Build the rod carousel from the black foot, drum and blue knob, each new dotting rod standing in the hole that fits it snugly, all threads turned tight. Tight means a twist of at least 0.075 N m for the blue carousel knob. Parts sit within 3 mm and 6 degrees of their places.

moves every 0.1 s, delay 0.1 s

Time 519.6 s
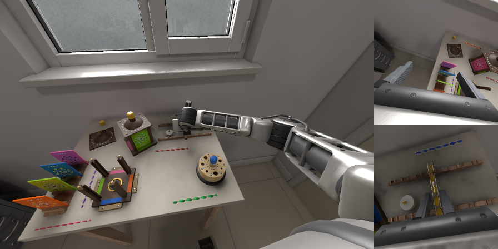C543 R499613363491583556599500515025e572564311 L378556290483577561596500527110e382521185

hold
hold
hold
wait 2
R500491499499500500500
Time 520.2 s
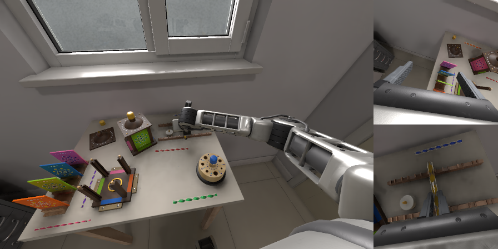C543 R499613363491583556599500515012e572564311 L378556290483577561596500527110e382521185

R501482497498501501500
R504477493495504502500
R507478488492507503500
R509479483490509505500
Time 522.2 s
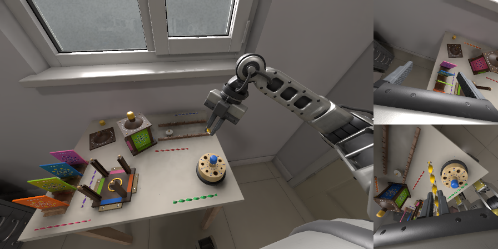C543 R524575321462592487574522436012e606552297 L378556290483577561596500527110e382521185

R519487474486509511500
R517492474486509510500e531487464
R514497475486510510500e528482463
R507503477486510510500
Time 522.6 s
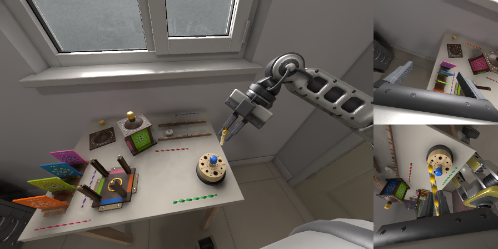C543 R531570310446580476560518422012e619546282 L378556290483577562596500527110e382521185

R501507481486509510500
R494512486486509509500
R489515489486509509500
R488515492488508508500
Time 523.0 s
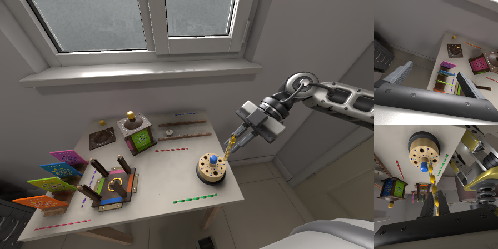C543 R531574303431566469546507412012e624539273 L378556290483577561596500527110e382521185

R490515495491506506500
R493513498495504503500
R496510499497502502500
R499506499
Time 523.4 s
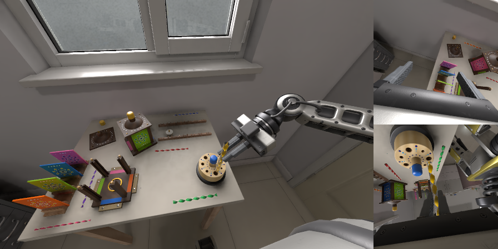C543 R527580301424557468539500408012e624541273 L378556290483577561596500527110e382521185

R500502499500500500500
R500500500
hold
hold
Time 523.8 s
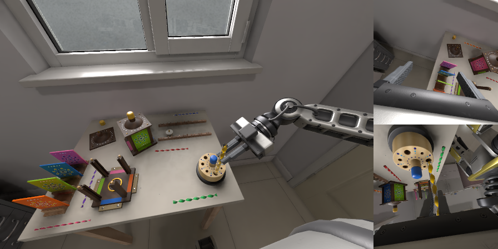C543 R527581301424556468539500408012e624541273 L378556290483577561596500527110e382521185

R500501501
R499502501
R499504501
R500505500
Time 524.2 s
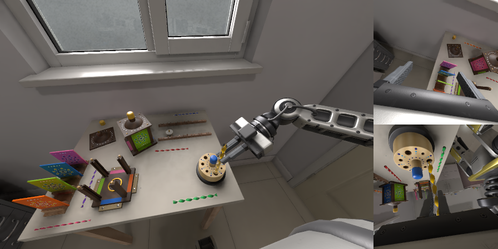C543 R526582301424556468539500408012e624542273 L378556290483577561596500527110e382521185

R500506500
R500506500
R500506500
R500506500
